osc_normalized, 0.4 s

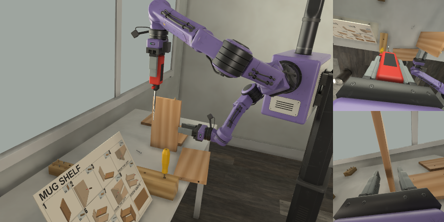R 507 136 902, 96 27 0, 27 -96 0, 50. L 461 450 1243, 0 0 -100, 25 -97 0, 46. Base. Camera -151 1261 1458, 53 -78 -34, -81 -58 7

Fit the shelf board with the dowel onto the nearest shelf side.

[0.322, 0.089, 0.005, 0.000, 0.000, 0.000, -0.07, 0.000, 0.000, 0.000, 0.000, 0.000, 0.000, 0.23, 0.000, 0.000, 0.000]
